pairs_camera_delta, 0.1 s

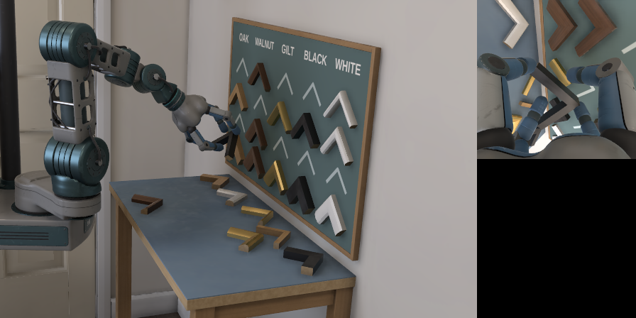R -47 -58 1797, 69 56 46, 70 -36 -62, 84, tips 0 -50 157, 32 0 154, 0 53 158, -33 0 154. Base. Camera 641, 5 -96 -27

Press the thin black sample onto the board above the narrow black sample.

position x=+38 y=-19 z=-37 rotation rx=+3.0 ry=+2.1 rz=-7.1 grip=-14 thumb thumb_x=+0 thumb_y=+13 thumb_z=-2 index index_x=-1 index_y=+0 index_z=+0 middle middle_x=+0 middle_y=-20 middle_z=-4 ring ring_x=+0 ring_y=+0 ring_z=+0 | base forward=+0 left=+0 turn_left=+0.0
